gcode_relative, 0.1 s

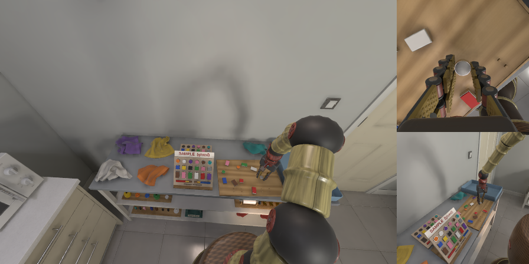R 451 -341 869, -1 -1 -100, -87 -49 1, 24. Base. Camera 57 169 1743, 70 -16 -69, -22 -98 0

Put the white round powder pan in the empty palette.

G91 G1 X16.6 Y17.2 Z1.3 A0.1 B0.1 C0.2 S19.6
